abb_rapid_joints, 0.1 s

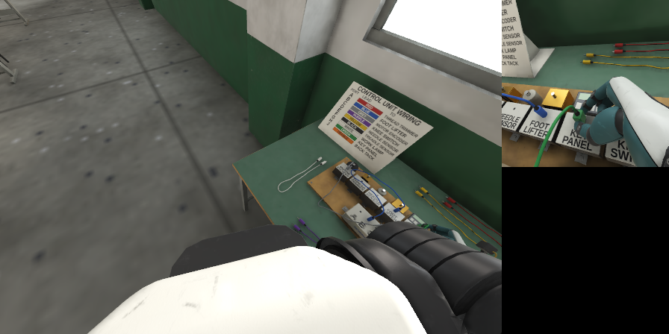R joints -50 51 46 32 40 110, 60 -712 83, 67 30 -68, 32 -94 -10, 3, tips 17 34 124, 18 59 125, 7 45 63, -10 43 56, -22 42 51. Torso joints 452. Base. Head -12 57. Camera 55 -20 781, 53 -11 -84, -21 -98 0
MoveAbsJ [-50.1,51.1,45.6,31.7,40.0,109.8], vmax, fine, tool0;
g_MoveTo 2.9;
Set_thumb [16.7,34.2,124.0];
Set_index [18.3,59.2,125.4];
Set_middle [6.6,45.0,62.6];
Set_ring [-10.0,42.9,55.8];
Set_little [-21.8,41.7,51.0];
Set_torso [452.0];
Set_base [0.0,0.0,0.0];
Set_head [-12.3,57.4];

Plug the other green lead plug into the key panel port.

MoveAbsJ [-48.9,50.6,44.2,29.9,40.3,110.7], vmax, fine, tool0;
g_MoveTo 0.0;
Set_thumb [17.1,54.7,116.2];
Set_index [19.6,38.3,116.4];
Set_middle [6.6,44.5,63.0];
Set_ring [-10.3,42.5,55.7];
Set_little [-21.2,41.0,51.1];
Set_base [-0.1,0.0,0.0];
